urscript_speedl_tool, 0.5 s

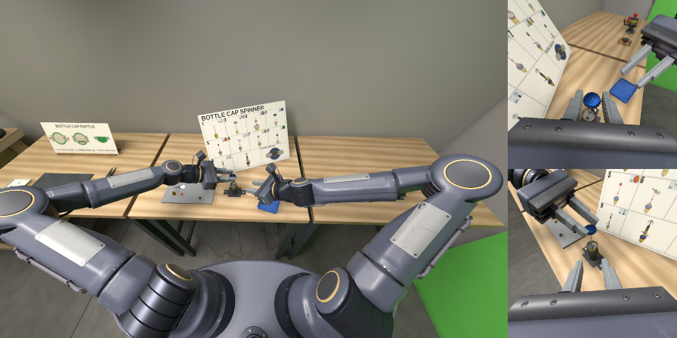R -7 551 370, -67 57 47, 57 0 82, 31. L -93 552 425, 83 47 31, 34 0 -94, 31. Base. Camera 685, 0 77 64, 100 0 0

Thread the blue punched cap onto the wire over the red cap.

speedl(in_tool([0.000, 0.000, 0.000, 0.00, 0.00, 0.00]), a=5) # right
rq_move(184) # right
speedl(in_tool([-0.063, -0.001, 0.034, 0.00, 0.00, 0.00]), a=5) # left
rq_move(192) # left
set_base([0.000, 0.000, 0.000])
